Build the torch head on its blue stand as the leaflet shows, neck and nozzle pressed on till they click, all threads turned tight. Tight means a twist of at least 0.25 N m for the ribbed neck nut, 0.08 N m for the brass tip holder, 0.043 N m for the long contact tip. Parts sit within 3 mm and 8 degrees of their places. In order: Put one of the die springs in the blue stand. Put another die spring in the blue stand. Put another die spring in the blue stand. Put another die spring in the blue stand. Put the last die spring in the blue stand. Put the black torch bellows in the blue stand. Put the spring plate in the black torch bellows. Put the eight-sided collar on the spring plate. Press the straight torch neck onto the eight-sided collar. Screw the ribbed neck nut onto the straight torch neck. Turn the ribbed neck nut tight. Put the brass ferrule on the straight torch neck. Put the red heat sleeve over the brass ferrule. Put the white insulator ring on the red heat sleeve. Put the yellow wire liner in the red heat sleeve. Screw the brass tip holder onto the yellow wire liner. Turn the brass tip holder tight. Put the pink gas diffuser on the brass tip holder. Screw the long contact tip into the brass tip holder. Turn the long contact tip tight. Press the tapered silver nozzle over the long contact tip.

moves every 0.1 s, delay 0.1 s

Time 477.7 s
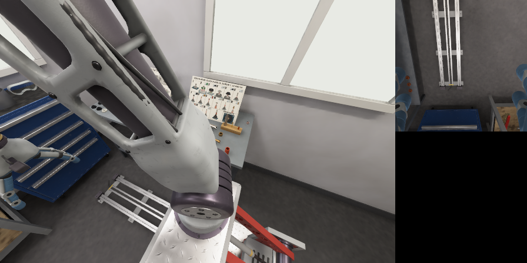C546 R387596296501600500459500409126t518426647i518574647m482574647r482426647e461475287

hold
R503498507500501500500
R509495518500503500500
R516492532500507500500
R523489543500510500500
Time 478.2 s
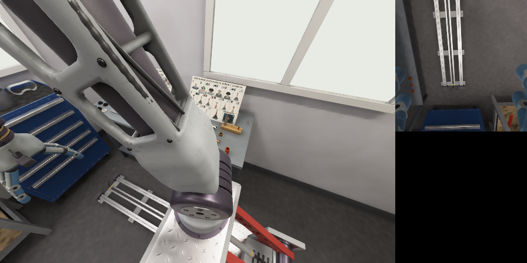C546 R390595301501600500456500410126t518426647i518574647m482574647r482426647e463474288

R530487551500513500500
R537487554500515500500
R541487553501517500500
R545487551501519499500
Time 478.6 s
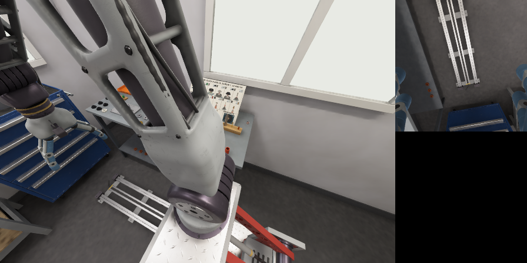C546 R403589322500600499439499421126t518426647i518574647m482574647r482426647e473471293

R549488547501520499500
R552489544501520500500
R556490539501520500500
R558491536500520499500
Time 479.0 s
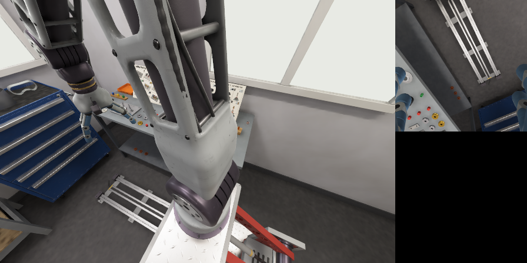C546 R424584341499600500419499441126t518426647i518574647m482574647r482426647e486468294

R561492531500520499500
R564493527501519499500
R564494521501517499500
R562495515501515499500
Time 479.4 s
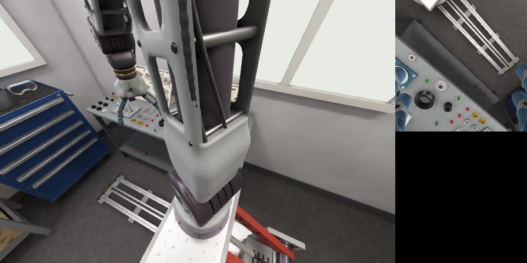C546 R450581353499600499406499466126t518426647i518574647m482574647r482426647e497467290

R556497509501513499500
R548498504501510498500
R537499501500507498500
R528499500500505499500
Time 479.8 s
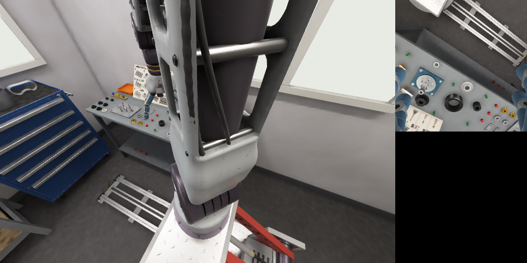C546 R472580356499600500402499482126t518426647i518574647m482574647r482426647e503466282

R517500500
hold
hold
R500500500
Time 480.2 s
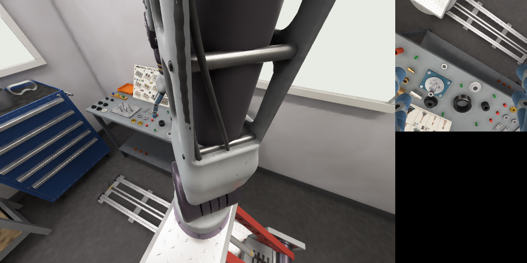C546 R478580356500600500401500485126t518426647i518574647m482574647r482426647e504466280

B502500496
B508500486
B517500472
B526500457
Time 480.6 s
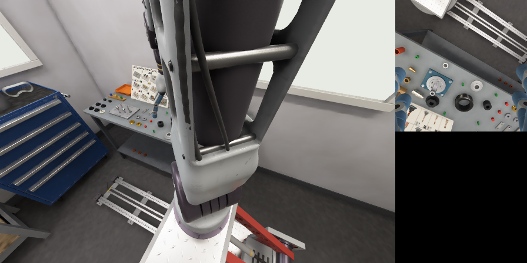C546 R478580356500600500401500485126t518426647i518574647m482574647r482426647e504466279

B534501445
B539503435
B543505429
R500500500 B546507425
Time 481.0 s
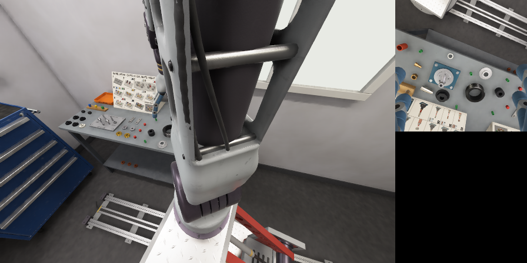C546 R478580356500600500401500485126t518426647i518574647m482574647r482426647e506466278

B546510423
B544513425
B540514430
B535514438
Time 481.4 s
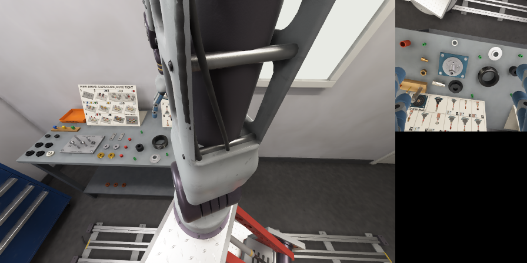C546 R478580356500600500401500485126t518426647i518574647m482574647r482426647e506466278

B528513448
B521511460
B513507474
B506503488
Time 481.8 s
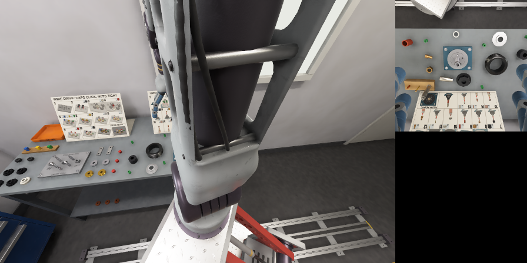C546 R478580356500600500401500485126t518426647i518574647m482574647r482426647e505466279

hold
hold
hold
hold
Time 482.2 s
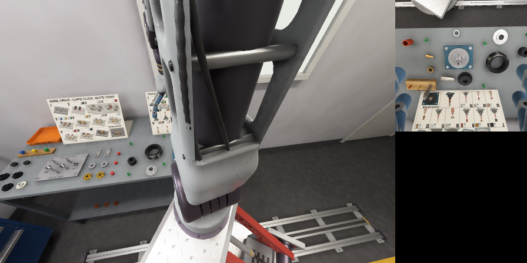C546 R478580356500600500401500485126t518426647i518574647m482574647r482426647e504466280

B500500501
B497499508
B492496522
B487491538
B482488553
B477488564
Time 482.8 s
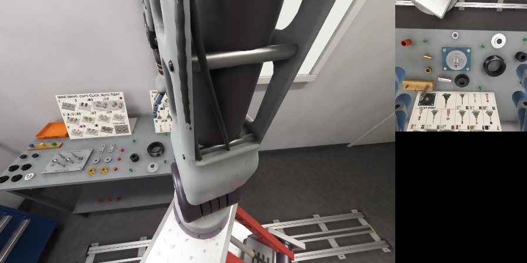C546 R478580356500600500401500485126t518426647i518574647m482574647r482426647e505466278

B475488570
B474489570
B476491566
B479493557
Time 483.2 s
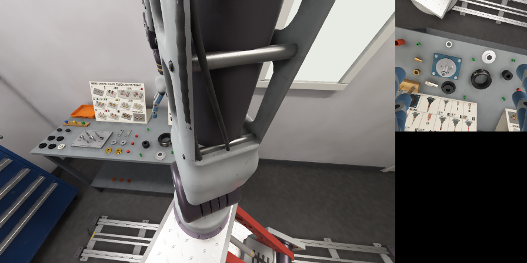C546 R478580356500600500401500485126t518426647i518574647m482574647r482426647e504466279

B483495544
B489498528
hold
hold
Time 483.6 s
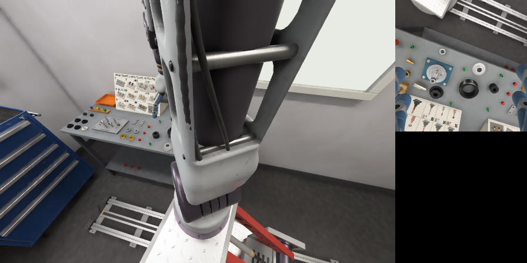C546 R478580356500600500401500485126t518426647i518574647m482574647r482426647e504466279

hold
hold
hold
hold
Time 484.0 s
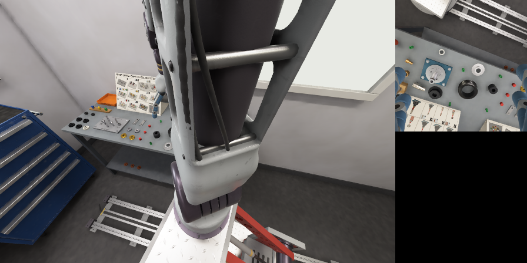C546 R478580356500600500401500485126t518426647i518574647m482574647r482426647e504466280

R499497506500499500500t500502500i500498500m500498500r500502500
R498497514500498500500t500505500i500495500m500495500r500505500
R496511525500496500500t500508500i500492500m500492500r500508500
R495528533500494500500t500510500i500490500m500490500r500510500
R494539537500492500500t500510500i500490500m500490500r500510500
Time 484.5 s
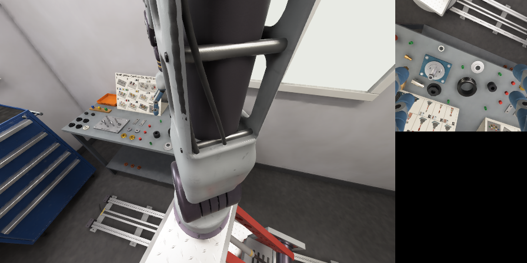C546 R477580361500600500402500482120t518432647i518568647m482568647r482432647e502466286

R495542535501491500500t500507500i500490500m500490500r500510500
R495547530501490500500t500505500i500490500m500490500r500510500
R496550525501489500500t500505500i500489500m500489500r500511500
R497552520501489500500t500506500i500489500m500489500r500511500
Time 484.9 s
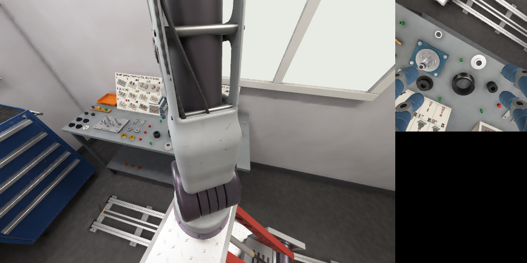C546 R474601377500600499405500468094t518443647i518553647m482553647r482447647e493472315

R498553515501488500500t500507500i500489500m500489500r500511500
R498554511501488500500t500508500i500489500m500489500r500511500
R499555509501489500500t500508500i500489500m500489500r500511500
R499555507501489500500t500509500i500489500m500489500r500511500
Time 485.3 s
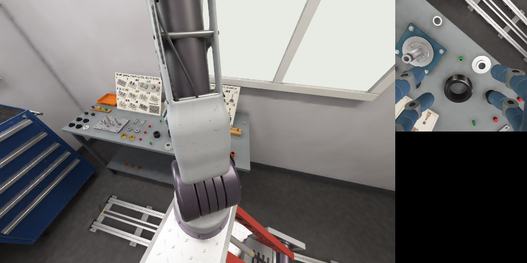C546 R474620382500600500411500454074t518451647i518542647m482542647r482458647e489479331

R499555506500489500500t500509500i500489500m500489500r500511500
R499555504500490500500t500509500i500494500m500494500r500506500
R500555504501491500500t500509500i500494500m500494500r500506500
R500551502501492500500t500510500
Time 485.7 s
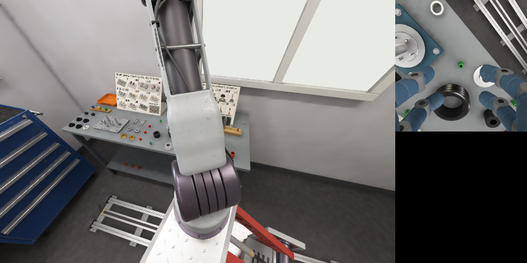C546 R473644385500600499419499441051t518463647i518529647m482529647r482471647e483493350

R500545501501493500500t500506500
R500536501501495500500t500506500i500498500m500498500r500502500
R500527501500497500500t500504499i500495499m500495499r500505499
R500514500500498500500i500499500m500499500r500501500
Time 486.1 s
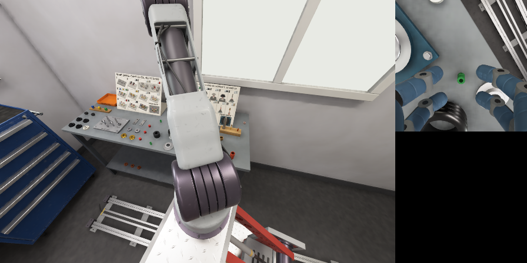C546 R473663385500600500426500433037t518472647i518526647m482526647r482474647e479508363

R500505500t500501500
hold
Ri500501500m500501500r500499500
Rt500502500i500497500m500497500r500503500
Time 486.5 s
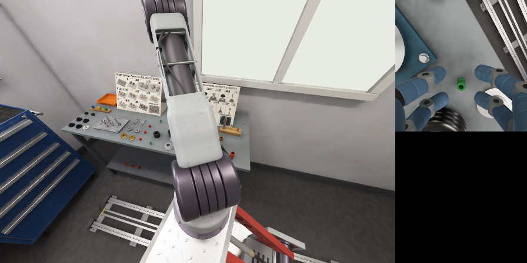C546 R473667385500600500427500432033t518475647i518524647m482524647r482476647e479511365

R500502500t500505500i500494500m500494500r500506500
R501505499t500505500
R501509499500499500500t500505500i500494500m500494500r500506500
R501511499t500505500i500494500m500494500r500506500
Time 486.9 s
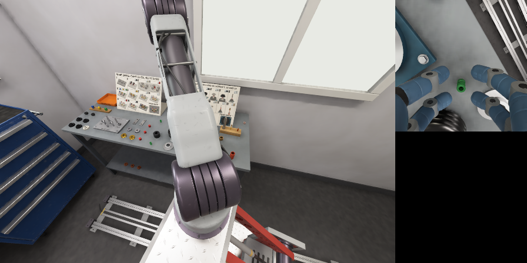C546 R474669385500600500427500431022t518481647i518518647m482518647r482482647e479513367

R500511500t500505500i500494500m500494500r500506500
R500510500t500505500i500494500m500494500r500506500
R500508500t500505500i500494500m500494500r500506500
R500506500t500505500i500494500m500494500r500506500
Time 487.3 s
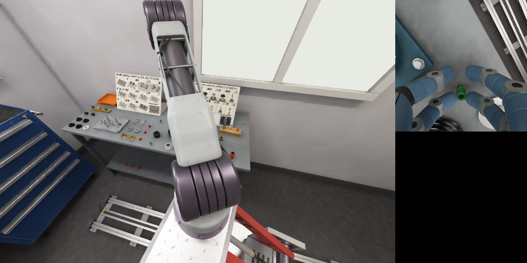C546 R474673385500600500428500431010t518486647i518512647m482513647r482487647e478516368

R500504500t500505500i500494499m500499499r500501499
R500503500500501500500t500505500i500494500
R500501500t500505500i500496500
R500501500t500502499i500497498m500493498r500507498
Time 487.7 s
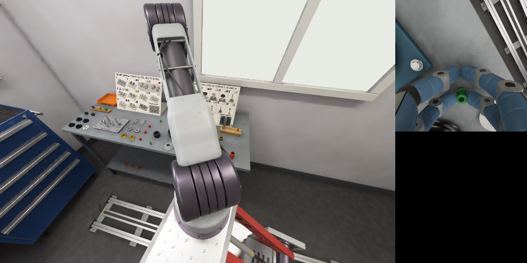C546 R474674385500600500427500432000t518492647i518506647m482514647r482486647e478517369

Rt500505496i500491494m500486495r500514495
Rt500502498i500495497m500491497r500509497
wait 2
R502489500
R507478501
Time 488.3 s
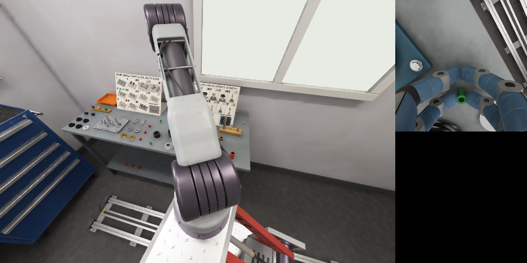C546 R474674385500600500427500432000t518492646i518505646m482513647r482487647e478517369

R521469503500498500500
R534466506500496500500
R543464507500494500500
R545465508500493499500
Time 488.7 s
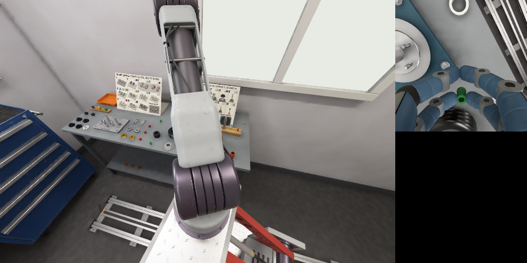C546 R484660387500600500430500429000t518492646i518505646m482513647r482487647e486507364

R546466508500493499500
R547468508499493500500
R548481508499494500500
R545497508500494499500t500502499i500497498
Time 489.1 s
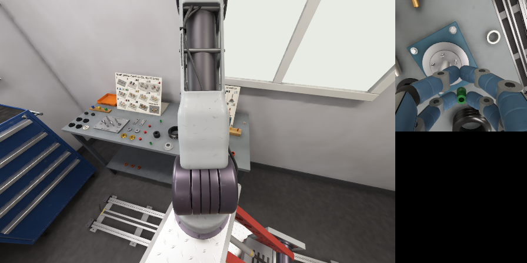C546 R503647390499600500437500422000t518492646i518505646m482513647r482487647e501496356

R529519505500496499500
R512534502500497499500
R501536501i500497499
R500526500
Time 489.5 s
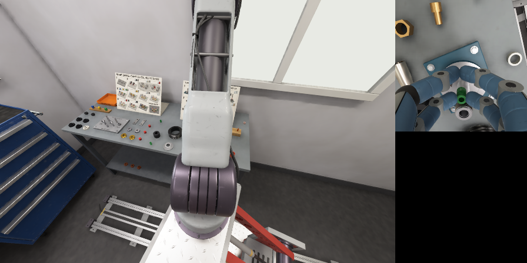C546 R513656391500600499442500419000t518492646i518505646m482513647r482487647e510501360

R500514500i500496499
hold
hold
hold
R499504500
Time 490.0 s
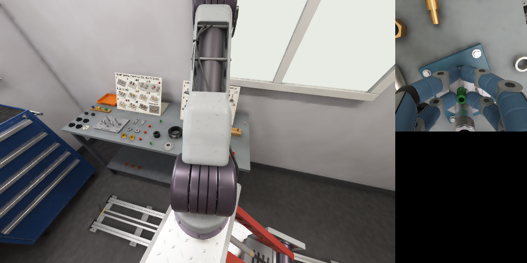C546 R513661392500600500442500419000t518492646i518505646m482513647r482487647e510507365

R499508499
R499509499
R500508500
R500508500
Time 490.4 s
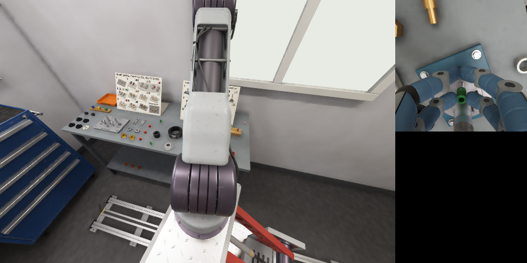C546 R513663391500600500442500419000t518492646i518505646m482513647r482487647e510509367

R500508500
R500507500
R500507500
hold
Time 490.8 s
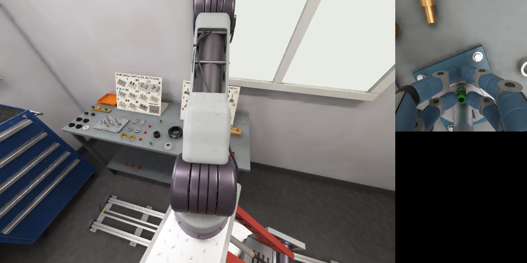C546 R513667391500600500442500419000t518492646i518505646m482513647r482487647e511511369

hold
R500500501
hold
hold
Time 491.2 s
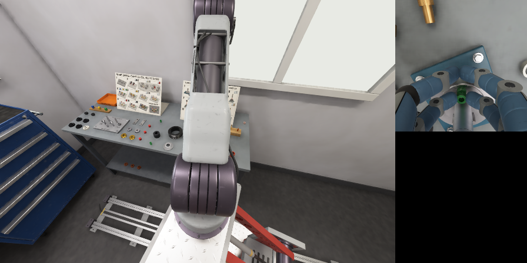C546 R513668391500600500442500419000t518492646i518505646m482513647r482487647e511512369

hold
Rt500500499i500499499m500494498r500506498
R500500500500501500500t500493500i500508500m500502499r500498499
R500499500t500486501i500517501m500510500r500490500
R500497499500502500500t500485501i500519501m500511500r500488500
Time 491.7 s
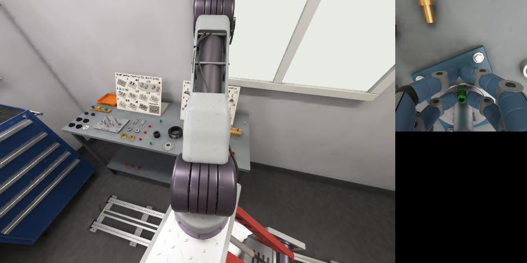C546 R513668391500600500441500419000t518490646i518506646m482514647r482487647e511512369

R504491495500503500500m500510500r500490500
R511485489500506500500i500506500
R523488478500517500500m500502500
R533495469500528500500
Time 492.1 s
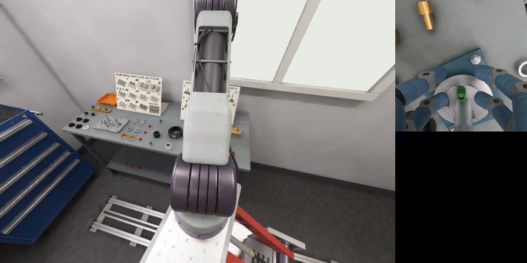C546 R515664389500600500437500422033t518475647i518524647m482525647r482475647e512509367

R536501465500532501500
R533504468500530500500
R525509476500523500500
R516512484500515500500
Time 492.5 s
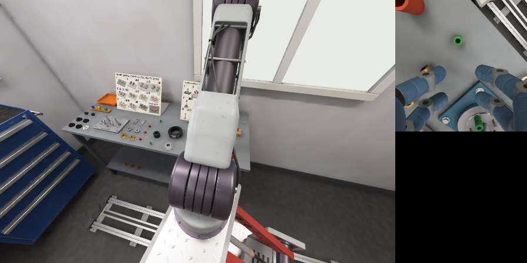C546 R528664376500600500411500454033t518475647i518525647m482525647r482475647e525507363

R508509492500508500500
hold
hold
R500500500
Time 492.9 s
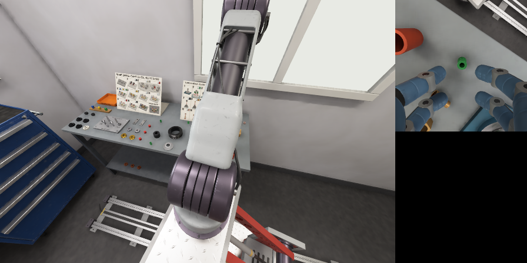C546 R533667372500600500405500468033t518475647i518525647m482525647r482475647e530509363

Rt500502500i500498500m500497500r500502500
R500503500500499500500t500505500i500495500m500494500r500505500
R499506499t500505500i500495500r500505500
R499509499500499500500t500505500i500495500m500494500r500505500
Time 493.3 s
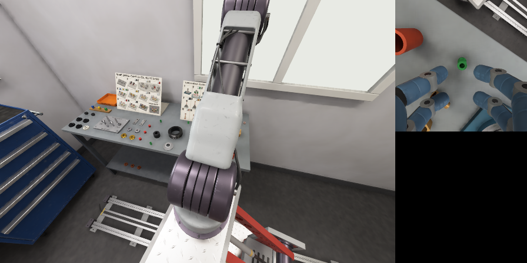C546 R533668372500600500406500467027t518478647i518522647m482521647r482478647e530510363

R499510500500499500500t500505500i500495500m500494500r500505500
R499511500t500505500i500495500m500494500r500505500
R500510500t500505500i500495500m500494500r500505500
R500507500t500505500i500495500m500494500r500505500
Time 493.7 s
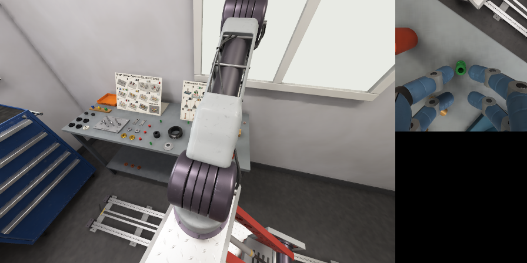C546 R532672371500600500406500466015t518485647i518516647m482515647r482483647e530514366

R500505500t500505500i500495500m500494500r500505500
R500503500t500500499i500499500m500494500r500505500
R500502500500501500500t500500499m500494499r500506500
R500501500r500506500
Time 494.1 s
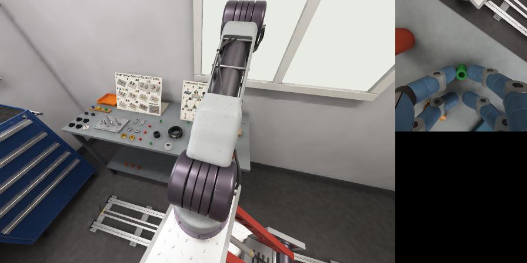C546 R532674371500600500406500467012t518486647i518515647m482507647r482490647e531516368

Rr500506500
Rt500504498i500493497m500494497r500505497
Rt500506498i500488496m500490496r500508495
Rt500506498i500489496
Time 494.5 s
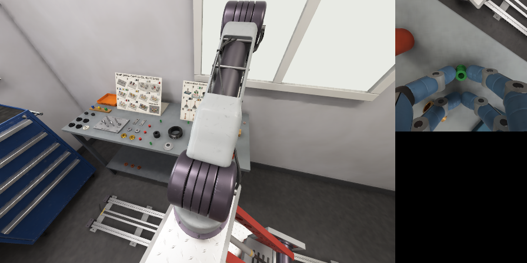C546 R532674371500600500406500467010t518487646i518513647m482505646r482493647e531516368

Rm500491496
Rt500502499m500491496r500509496
Rt500497502i500504503m500500501r500501501
Rt500501502i500500503r500504501
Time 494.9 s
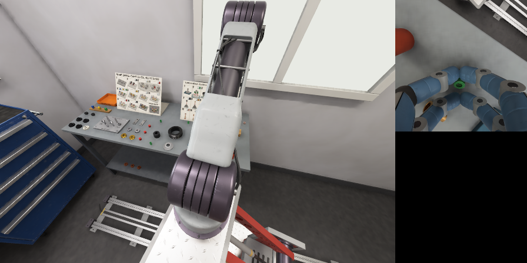C546 R532674371500600500406500467000t518491645i518505644m482504646r482492646e531516368

Ri500499502m500499500r500504500
Rt500504500i500497500
Rt500502499i500496498m500495497r500506497
Rt500507497i500489495m500487494r500514494
